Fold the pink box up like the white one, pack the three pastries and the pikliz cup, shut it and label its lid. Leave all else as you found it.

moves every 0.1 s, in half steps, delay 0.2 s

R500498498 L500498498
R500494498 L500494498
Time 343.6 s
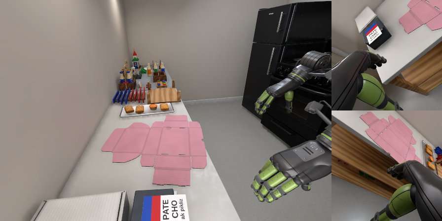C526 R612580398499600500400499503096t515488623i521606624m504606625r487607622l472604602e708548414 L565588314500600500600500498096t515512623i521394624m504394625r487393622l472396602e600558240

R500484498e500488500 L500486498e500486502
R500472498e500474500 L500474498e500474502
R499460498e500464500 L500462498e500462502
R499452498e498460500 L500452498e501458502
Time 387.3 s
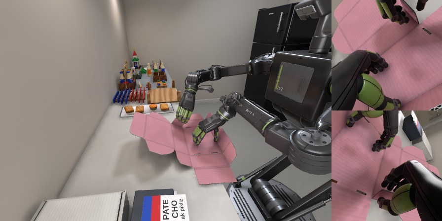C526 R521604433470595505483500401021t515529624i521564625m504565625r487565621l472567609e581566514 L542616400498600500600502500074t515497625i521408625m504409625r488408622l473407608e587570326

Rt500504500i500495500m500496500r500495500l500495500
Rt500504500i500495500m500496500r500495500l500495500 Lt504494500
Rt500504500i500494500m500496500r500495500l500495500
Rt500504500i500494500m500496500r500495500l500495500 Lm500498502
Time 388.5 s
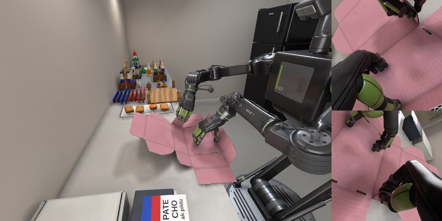C526 R521604433470595505483500401000t515537624i521549625m504553625r487556622l471551610e581566514 L542616400498600500600502500074t515497624i521408625m504410625r488408622l473407608e587570326

Rt505531485i500480491m501492496l504497498
Rt505535482i498479489m501491495r500495498
Rm500492496l504497499 Lm499495501
Rl504498499
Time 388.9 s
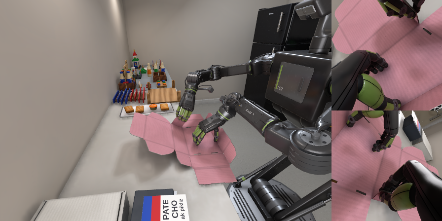C526 R521604433470595505484500401000t515538624i521549625m504553624r488555621l471550610e581566514 L542616400498600500600502500074t515497624i521408625m504409625r488408622l473407608e587570326

hold
Lt505496500
R502500500
R508504500500502502500
R519512498501504504500
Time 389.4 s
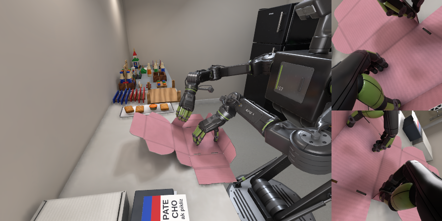C526 R521604433470595505484500401000t514538624i521549625m504552624r487555621l471551609e581566514 L542616400499600500600501500074t515497624i521408625m504409625r488408622l473407608e587570326

R528522497501508504500m501493496r501495498l506497498 Lm500495502
R534532496501512504500
R536542495501518502500 Lt505496501m500494502
R537552493502522500500t507536480i498481490r501496499l504498499
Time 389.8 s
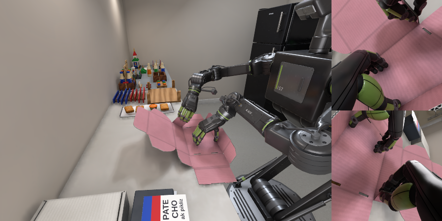C526 R523605433464593506481499402000t513538624i521549625m504552624r487555621l469553610e582567516 L542616400499600500600501500074t515497624i521408625m504409625r488408622l473407608e587570326

R533562492503526497500
R529566493502530492500
R522568495501528488500 Lm499495501
R519568498502522484500 Lt504498500
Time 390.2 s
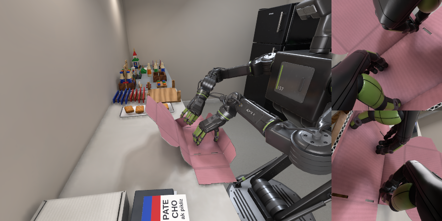C526 R527608430456589513467497406000t509539623i521548625m504552624r488555622l461556609e584571516 L542615400498600500600502500073t515496625i521408625m505408626r488408622l473407608e587570326

R517568504500516482500 Lt504499500
R517566508499512479500 Lm498496500
Rt514533483r500493497l516491499 Lt504500500
R510558517498508475500t512528485i499493496m500487494r501490496
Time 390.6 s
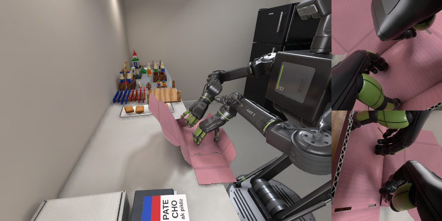C526 R528610427452586519457496410000t505542622i521545624m504554625r488558623l456562610e583575512 L542615400498600500600502500073t516496624i521408625m505408626r488408622l473407608e587570326

Rl518488499
Lt503501501m499499501
Rm502484492
R508550518499506479500t507516493i499496498m502490496r501493497l508493500 Lt502501500m499501501
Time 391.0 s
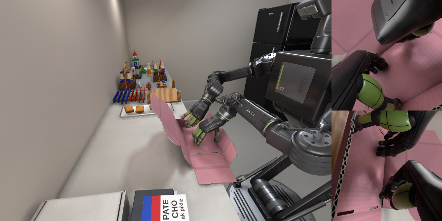C526 R529610427453586519456496410000t508548620i520536619m502559627r487561624l455565610e583576511 L542616399499600500600501500075t516496624i521408625m504405625r488408622l473407608e587570326

R505532512499504487500t501503499i500499499m501498499r500499500l502498500 Lm499502501
R503512505499502494500t500498500i500501500m500502500r500501500l501502500 L502522500
R490484500498502500500t500496500i500503500m499503499r500505500l502506500 Lt502501500m500502501
R489470495498502501500t502490501i501512502m500506499l506508500 Lm501502501
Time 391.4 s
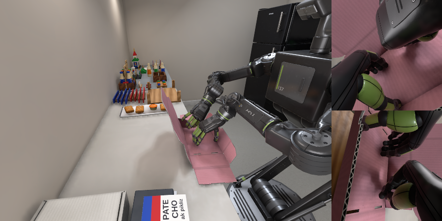C526 R530613427454587520457497410000t508548620i520537620m503561628r487561624l455563610e583576512 L542616400499600500600501500076t516498624i521408625m503406625r488408622l473407608e587570326

R493472494500500502500t505477503i501522504m501511498r501510498l513510499 Lt502499501
R495476497499498496500t506481504i501524505m501507499r501507498l513505499 Lt502498501
R491472502498492485500t505488503i501519504m501503499r501503499l509500500e490468506 Lm501502502
R489466503495488478500i500511502r500499499l505497500 Lt502498500
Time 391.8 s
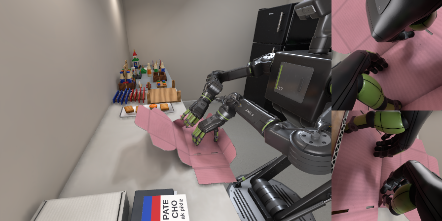C526 R528608427453586519457497410014t511532622i520553622m503569626r487570623l464575609e582575511 L541616400498600500600502501077t515499624i521408625m503407625r488408622l473407608e587570326

R487462503494486474500t502499501i500506501l503497500 Lt502497500m501502502
R489464501494486474500l502498500 Lm502502502
R491472502495488480500
R492482506496490483500 Lt501496500m502503501
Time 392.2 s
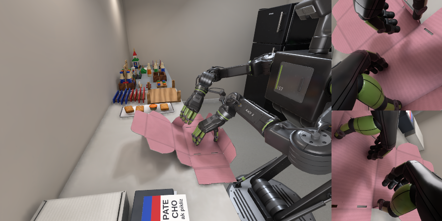C526 R526600427466593512465500406029t514525624i521568625m503570625r487570621l472573609e579567511 L541616400498600500600502501077t516499624i521408625m503408625r488408622l473407608e587570326

R491486512496490483500
R487484519495490480500 Lm501503501
R484484525494486474500 Lt500495500
R484482525493484471500 Lt500495501
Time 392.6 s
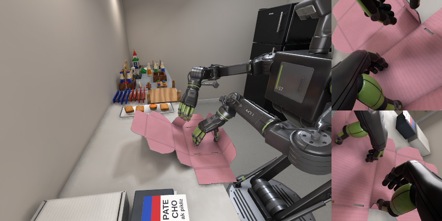C526 R524597428479598506473501404030t515525625i521569625m503570625r487570621l472572609e578564510 L541616399498600500600502501077t516500624i521408625m504408625r488408622l473407608e587570326

R486484521494486474500m501499500 Lt500494501m501504501
R490488516496490483500
R496494507498496491500
Lt500493501
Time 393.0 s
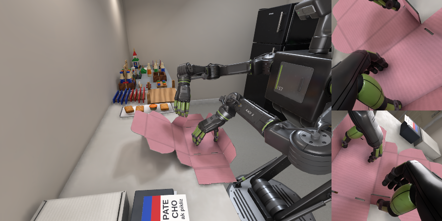C526 R521593433498600500483500401029t515525625i521569625m504569625r487570621l472572609e576562507 L541616399498600500600502501077t516500624i521408625m504408625r488408622l473407608e587570326

hold
Lt499493501
R500508500 Lt499492501m501505502
R502532500
R502550500
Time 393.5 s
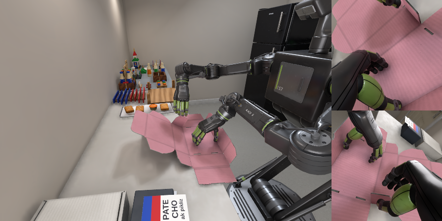C526 R521593434500600500484500401029t515525625i521569625m504569625r487570621l472572609e575562506 L541616399498600500600502501077t516499625i521408625m504407625r488408622l473407608e587570326

R502552499 Lt499492500m502506501
R500538498
R502520499
R502504500 Lt499491500
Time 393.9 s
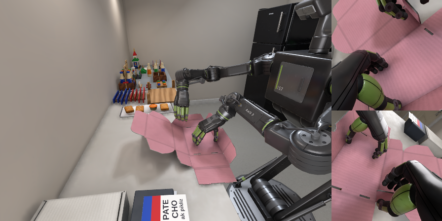C526 R521602434500600500484500401029t515525625i521569625m504569625r487570621l472572609e576566506 L541616400498600500600502501076t515499625i521408625m504407626r488408622l473407608e587570326

Lm502506500
hold
Rt500506500i500495500m500495500r500496500l500495500 Lm502507501
Lt499490500
